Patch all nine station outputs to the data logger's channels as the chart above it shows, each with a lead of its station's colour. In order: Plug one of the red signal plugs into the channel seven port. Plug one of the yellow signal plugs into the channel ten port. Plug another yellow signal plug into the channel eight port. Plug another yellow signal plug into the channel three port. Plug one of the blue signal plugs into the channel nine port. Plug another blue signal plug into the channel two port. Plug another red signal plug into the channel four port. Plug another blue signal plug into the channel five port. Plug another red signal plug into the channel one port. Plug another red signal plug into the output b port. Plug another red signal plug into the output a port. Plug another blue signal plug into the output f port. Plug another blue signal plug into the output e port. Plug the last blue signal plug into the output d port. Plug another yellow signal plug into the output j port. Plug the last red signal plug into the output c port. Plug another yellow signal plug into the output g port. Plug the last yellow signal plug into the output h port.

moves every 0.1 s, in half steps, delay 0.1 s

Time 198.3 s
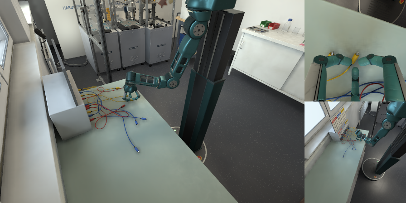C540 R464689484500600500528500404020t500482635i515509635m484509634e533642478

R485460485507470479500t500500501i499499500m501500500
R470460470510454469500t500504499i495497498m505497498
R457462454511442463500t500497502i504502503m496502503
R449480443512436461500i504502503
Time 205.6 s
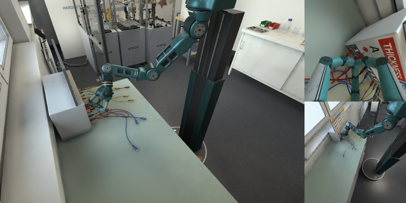C540 R417661428443576469425467558001t500490638i505503634m491505638e500623469

hold
hold
hold
hold
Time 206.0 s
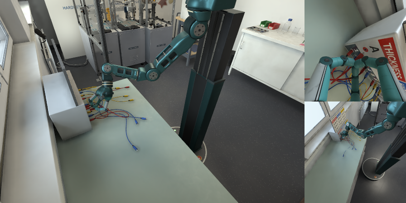C540 R417661428443576469425467558001t500490638i505503634m491505637e501623470

hold
R497500496501500498500
R495500493502500496500
R493498492502500496500
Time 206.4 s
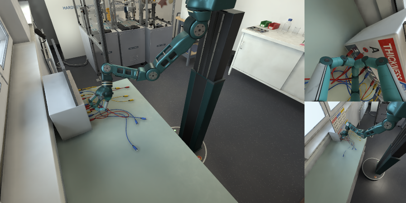C540 R417661428443577469425468558001t500490638i505503634m491505637e500623469

R492500493
R492500493
R491500495
R491498495
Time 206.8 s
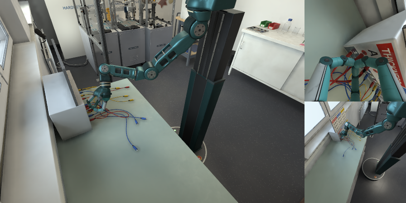C540 R415662426445578470425468557001t500490638i505503634m491505638e498620468

R489496494t500512491i490494492m515492488
R488496493t500513490i488493490m516491486
R486496492t500514489i487493489m518490484
R483498489t500515488i486492488
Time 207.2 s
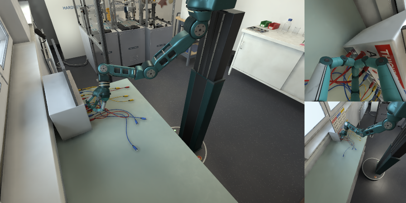C540 R414661426445578470424469557001t500490638i505503634m491505638e496619468

R482498488
R480496487
hold
hold
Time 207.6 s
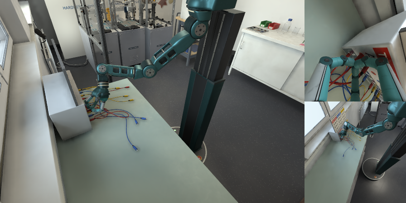C540 R413661425445578470424469557001t500490638i504502634m491505638e495617467

R489498494
R493498496
R497498496
R500498500
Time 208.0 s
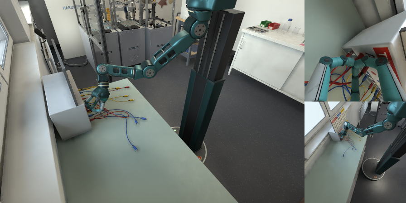C540 R413661425445578470424468557001t500490638i504503634m491505638e495617467

hold
R500498500
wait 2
R502500501t500513489i488493489m517490484
R505500503t500506493i496498495m509495491
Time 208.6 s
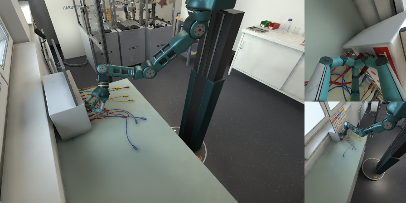C540 R413661425445578470425468557001t500490638i504503634m491505638e496618467

Rt500496498i507504501m498501497
Rt500492500i511507502m493504499
Rt500491501m492504500
Rt500494500
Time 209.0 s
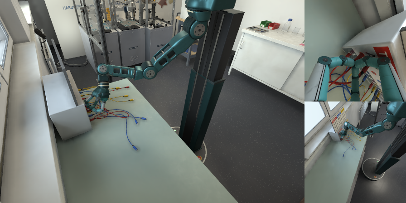C540 R413661425444578470425468557007t500487636i509505634m490506635e496619467

hold
Rt500500499
hold
R504498505
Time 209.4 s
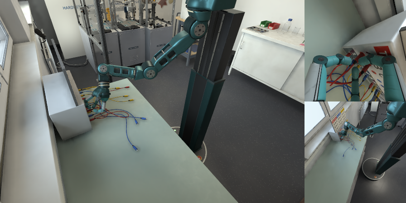C540 R414661425444577470425468557021t500481636i516509636m484509636e496619467

R511494508
R518484509
R521474511
R534470505495502488500m501500500
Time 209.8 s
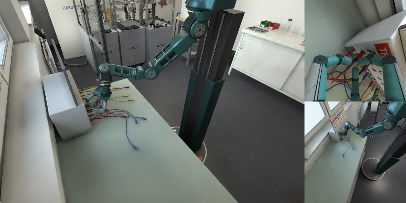C540 R416659427444577470425468557021t500481636i516509636m483510637e498621468

R549468493488506475500
R572480473487506466500
R593498454486504458500
R601514439488502450500
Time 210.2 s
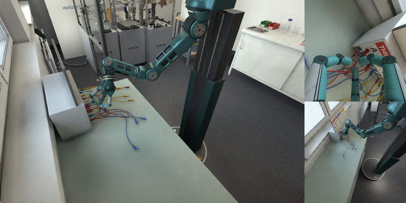C540 R427653425456583466423484562020t500481636i516509636m484509637e500623469

R600528429491500445500
R594536419493500442500
R587538415494500440500
R582538419495498443500
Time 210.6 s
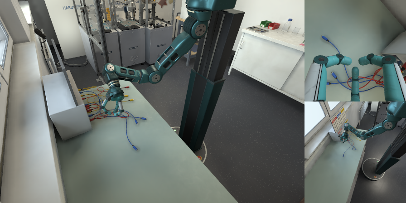C540 R450659409491591460425520563020t500481636i516509636m484509637e503624464

R578536422493500446500
R567530434495502454500
R555522448497500464500
R540514465497500476500
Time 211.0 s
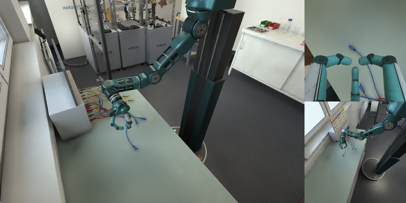C540 R468667393528586457440550562020t500481636i516509636m484509637e501620456

R525510479499502486500
R512504491499502493500
R504500497
R500500500
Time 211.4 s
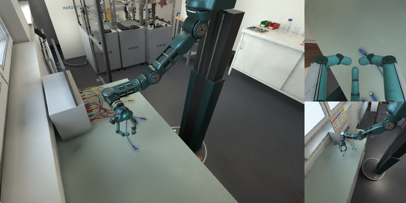C540 R475669387539581456447559562020t500481636i516509636m484509637e501617452

hold
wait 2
R500508500e500506500
R500522500e500522500
R500536500e500536500
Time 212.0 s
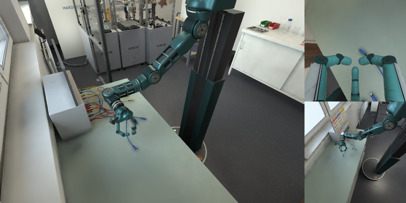C540 R475670387539581456447559562020t500481636i516509636m484509637e501618452

R500548500e498538499
R500550500e496534498
R500542500e498536499
R500536500e500540500
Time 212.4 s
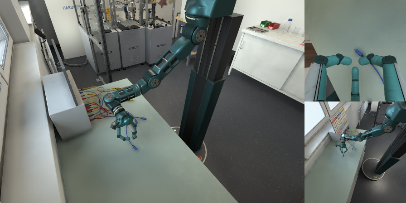C540 R475679387539581456447559561020t500481636i516509636m484509637e500625452

R500532500e502542501
R500522500e504540502
hold
hold
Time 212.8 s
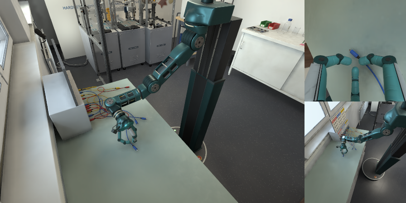C540 R475686387539581456447559562020t500481636i516509636m484509637e501634452

hold
hold
hold
R503516490
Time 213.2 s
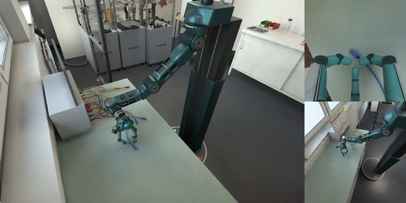C540 R475686387539581456447559562020t500481636i516509636m484509637e501635452

R507532479497500501500
R509532480
R510524485t500502500i498499500m503499500
R507516492t500505500i496498500m504497500
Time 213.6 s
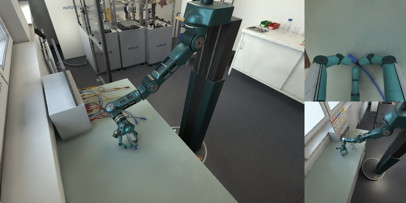C540 R477692383539580455447559561020t500481636i516509636m484509636e499631450

R503514499
Rt500504500i496498500m503498500
Rt500504501i496498501m503498501
R502508496t500504500i496498500m503498501
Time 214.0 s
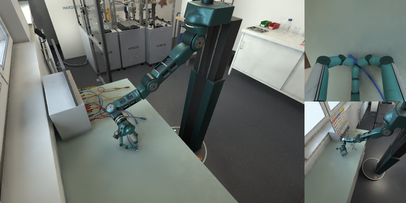C540 R477692383538581455447559561009t500487636i511507636m489506635e498629448

R504502497t500499500i500500499m500500501
R504498500t500502498i496498496m504498497
R502492501m504498496
R498486504t500504498i494497497m506497496
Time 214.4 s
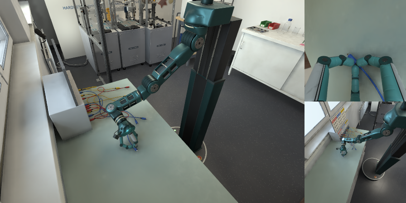C540 R477692383538581455447559561008t500488636i511506636m490506636e499631449

R497482505t500504498i494496496m506497495
R497478505t500504498i493496496m506496496
R496478503t500504498i493496495m507496495
R499488502i492495494m508496494
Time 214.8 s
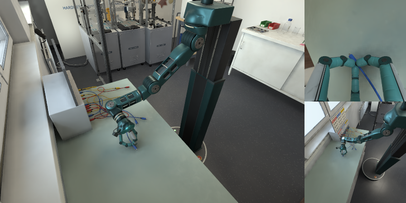C540 R476687384538581455447559561005t500491635i510506636m490506636e501634450

Rt500504498i491495494m509495494
Rt500503498i491495493m509495493
R500498500i490494493m510494493
R499498502t500504498i489494492m511494492
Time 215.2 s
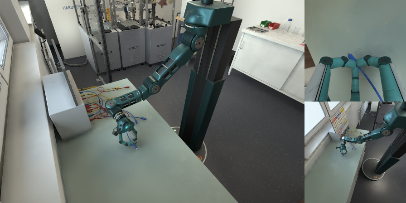C540 R476687384538581455447559561002t500493633i509505636m491505636e501634451

R494488506498506499500i488493491m511493491
R490474515496514498500t500504498m512493490
R474456540493526496500t500505497i487492489m513493489
R459442569492536498500i486492489m514492489
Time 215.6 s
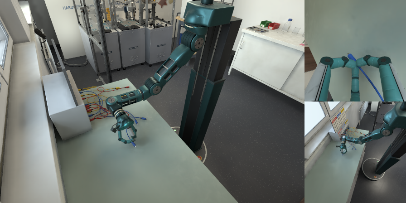C540 R474682386535579451452561564002t500494633i509505637m491505636e503638454

R447436585491540500500t500506497i486492488m514492488
R442438591491540500500t500506496i485491487m515491487
R438444594493540501500
R435452595495540502500t500507496i483490486m516491486
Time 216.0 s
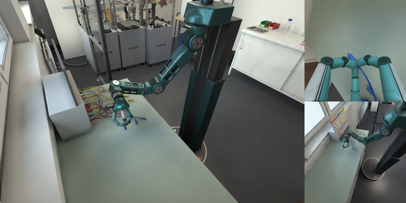C540 R462668405518576437473565571002t500494633i509505637m491505637e509647468

R433458596496540500500t500508495i483490485m517490485
R430464596496542500500
R427472597496542500500
R427478597497540501500
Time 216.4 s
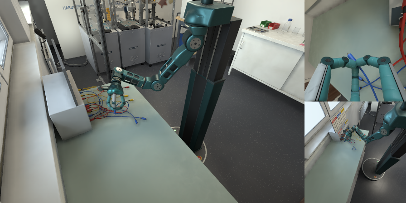C540 R446660426497573432496568573001t500495633i509505637m491505637e510649479

R425480596497540501500
R424484595498542499500
R419490595498544499500
R418492592497544501500
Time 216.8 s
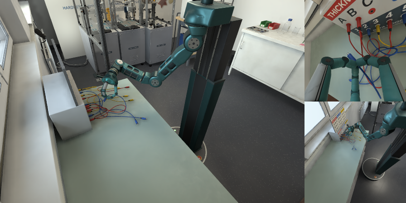C540 R428655448477572435519569569001t500495633i509505637m491505637e508647488

R416496589498546499500
R413498585498548499500
R410506574498548499500
R408512562500548500500
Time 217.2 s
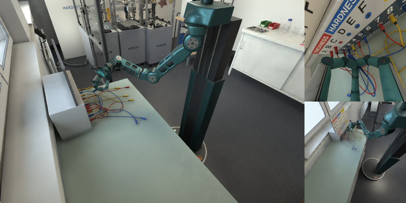C540 R409655467456571445542571557001t500495633i509505637m491505637e504644494

R417518540500544500500
R433524519501538498500
R452522501501528498500
R473518492502518501500
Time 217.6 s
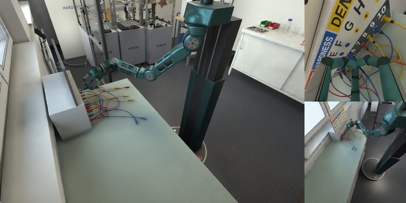C540 R392659476443571460559570541001t500495633i509505637m491505637e500640494

R487510491502510501500
hold
hold
hold
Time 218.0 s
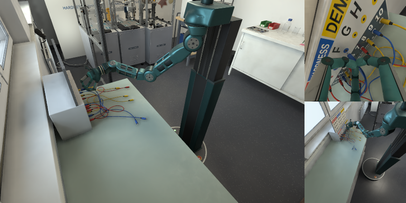C540 R389661475440572464561570537001t500495633i509505637m491505637e499639492

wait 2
R499500497
hold
R501500498
hold
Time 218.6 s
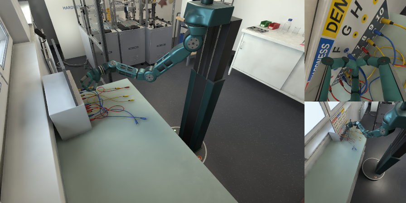C540 R389661475440572464561570538001t500495633i509505637m491505637e499639491

hold
R500500500
R496500500
R491502500501500498500
R490502497
R491500495501502498500
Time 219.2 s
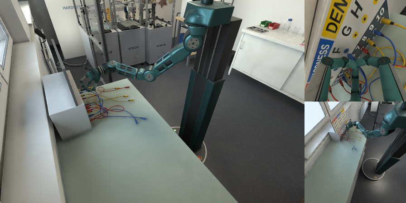C540 R388661475441572464561569538001t500495633i509505637m491505637e498638491

R491500495
R491498495500500500500
R491498495
R491498495
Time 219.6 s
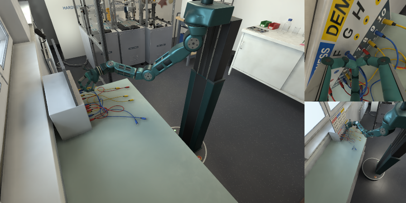C540 R386661474441573465562569537001t500495633i509505637m491505637e496637491

R489498492
R486500488
R486500488
R484498487
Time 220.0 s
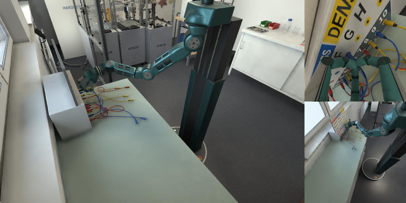C540 R385661473441573465562569537001t500495632i509505637m491505637e495635491

R483500486
R484500487
R491500491
R494498494
